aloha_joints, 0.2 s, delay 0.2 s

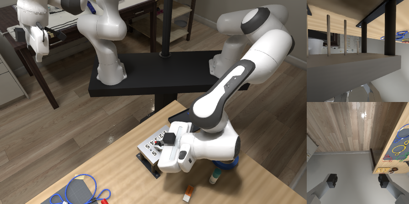R joints -20 -47 -8 155 -21 54 38, 370 -560 382, 21 -31 -93, 82 57 0, 80. L joints 0 60 41 81 38 53 -114, 638 -120 133, -34 -83 -44, 93 -38 0, 2. Camera 1019 -168 799, -67 5 -74, 7 100 0
[-0.008, 1.040, 0.722, 1.410, 0.664, 0.918, -1.993, 0.03, -0.344, -0.826, -0.142, 2.703, -0.359, 0.947, 0.671, 1.00]

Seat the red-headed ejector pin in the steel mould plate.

[-0.006, 1.044, 0.721, 1.408, 0.663, 0.918, -1.995, 0.18, -0.344, -0.826, -0.142, 2.703, -0.360, 0.947, 0.671, 1.00]
